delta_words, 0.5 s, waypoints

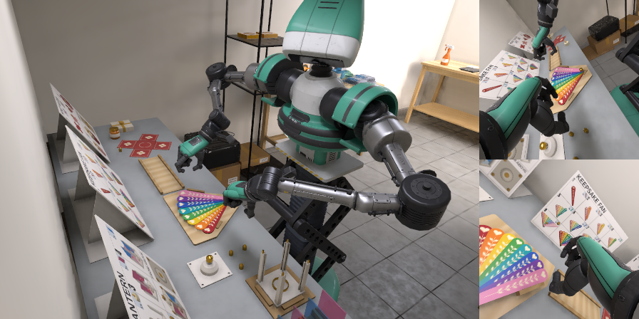R -150 622 992, -18 98 -4, -76 -16 -63, 20, tips 17 23 106, 17 72 107, 7 44 74, -10 40 66, -21 39 60. L 38 607 772, -3 99 15, 65 13 -75, 19, tips 17 -23 106, 17 -71 108, 6 -43 74, -10 -40 66, -21 -39 60. Base. Camera 747, 3 49 87, 100 -6 0

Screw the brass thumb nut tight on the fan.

R left 84 up 16 away 44 ccw 18 tipleft 6t500500500i500500500m500500500l500499499 L right 0 tipaway 1 tipright 1 open 1t500499501i500500500m501500499r500501499l500500499 B500500499
